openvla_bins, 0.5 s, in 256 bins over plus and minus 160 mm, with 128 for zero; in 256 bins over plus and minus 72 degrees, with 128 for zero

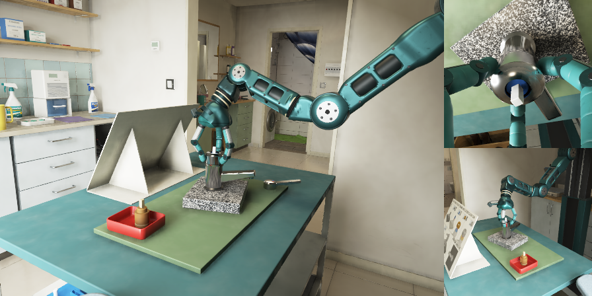R -22 26 918, -4 97 22, 96 -3 29, 49, tips 0 -33 152, 28 16 152, -28 16 152. Camera 371, 4 -97 -22

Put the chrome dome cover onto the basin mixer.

128 137 130 128 128 128 59 128 128 128 129 127 129 128 127 128
